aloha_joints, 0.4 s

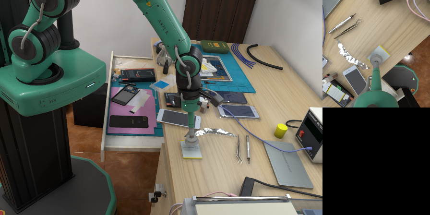R joints -29 29 7 104 1 28 -154, 482 239 147, 18 10 -98, 6 -99 -9, 40. Torso joints 582. Camera 771 -365 744, -46 66 -59, 76 64 11
[-0.510, 0.503, 0.123, 1.816, 0.009, 0.493, -2.686, 1.00, 0.582]

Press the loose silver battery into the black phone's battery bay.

[-0.497, 0.706, 0.069, 1.578, -0.001, 0.787, -2.610, 1.00, 0.582]
